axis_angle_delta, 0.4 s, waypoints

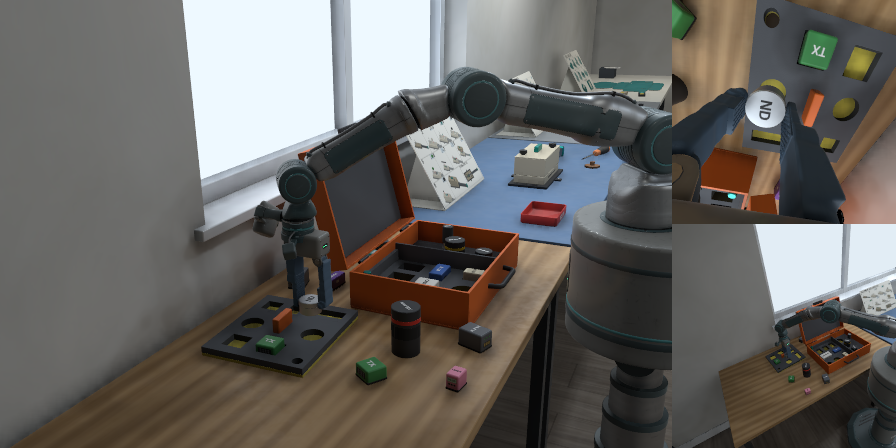R 549 538 97, 0 1 -100, 99 15 0, 45. Base. Camera -278 1491 685, 58 -75 -32, -80 -60 -3

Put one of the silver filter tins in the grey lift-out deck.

position: 0.1 -0.2 -3.3; rotation: -0.56 -0.64 -0.53 0.8; gripper: 3.5
base: 0.0 0.0 0.0
